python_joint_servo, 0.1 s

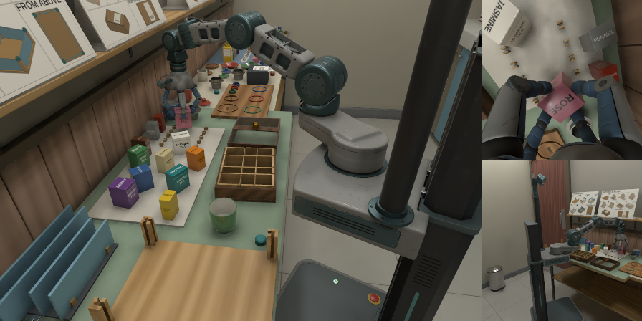R joints 31 -30 58 50 -2 70 44, 738 -90 97, 4 1 -100, 73 -68 2, 50, tips 0 -35 156, 36 0 157, 0 34 156, -37 0 157. Torso joints 592. Base. Camera -85 760 600, 47 -70 -54, -84 -54 -2
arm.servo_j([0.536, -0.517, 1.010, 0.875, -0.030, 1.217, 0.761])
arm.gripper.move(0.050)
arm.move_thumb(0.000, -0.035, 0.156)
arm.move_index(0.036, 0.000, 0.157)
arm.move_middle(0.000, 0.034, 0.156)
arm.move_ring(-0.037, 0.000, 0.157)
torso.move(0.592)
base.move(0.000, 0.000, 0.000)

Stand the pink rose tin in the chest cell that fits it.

arm.servo_j([0.587, -0.590, 0.887, 0.979, -0.050, 1.231, 0.741])
arm.gripper.move(0.035)
arm.move_thumb(0.000, -0.030, 0.154)
arm.move_index(0.023, 0.000, 0.153)
arm.move_middle(0.000, 0.024, 0.153)
arm.move_ring(-0.024, 0.000, 0.153)
